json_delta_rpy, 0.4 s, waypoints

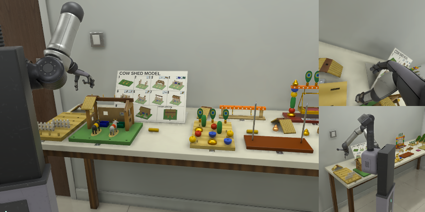R 492 -247 962, 8 0 -100, 34 -94 3, 67, tips 13 0 105, 20 79 105, 6 79 105, -9 34 56. Base. Camera -932 -323 1296, 92 -22 -32, -24 -97 -3

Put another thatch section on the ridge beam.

{"arm": {"position": {"x": 97.6, "y": 25.0, "z": -27.1}, "rotation": {"roll": 0.0, "pitch": 3.9, "yaw": 27.8}, "thumb": {"thumb_x": 0.1, "thumb_y": 0.1, "thumb_z": 0.0}, "index": {"index_x": 0.0, "index_y": 0.2, "index_z": 0.0}, "middle": {"middle_x": 0.0, "middle_y": 0.3, "middle_z": 0.0}, "ring": {"ring_x": 0.0, "ring_y": 0.0, "ring_z": -0.3}}, "base": {"forward": -0.2, "left": 0.0, "turn_left": 0.0}}
